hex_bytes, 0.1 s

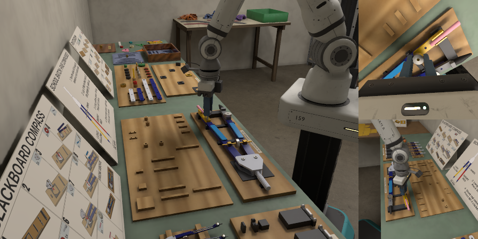R 95 447 978, 0 100 0, 34 0 94, 23. Base. Camera 511, -1 44 90, 100 1 0

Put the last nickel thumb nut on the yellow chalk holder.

805802817800800800FFF800800800
